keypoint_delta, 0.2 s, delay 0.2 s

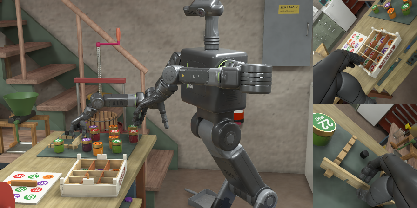R -424 693 2196, -1 100 0, -99 -1 15, 19, tips 15 30 125, 24 63 126, 6 64 125, -10 40 66, -21 39 60. L -22 448 1565, 0 100 0, 87 0 -49, 96, tips 15 12 123, 21 -106 124, 4 -106 125, -13 -107 122, -28 -104 102. Base. Camera 740, 0 23 97, 100 2 0

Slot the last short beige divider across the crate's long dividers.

R500500500482500503518500498t500510500i500488500m501491501r500500500l500500500 L500500500
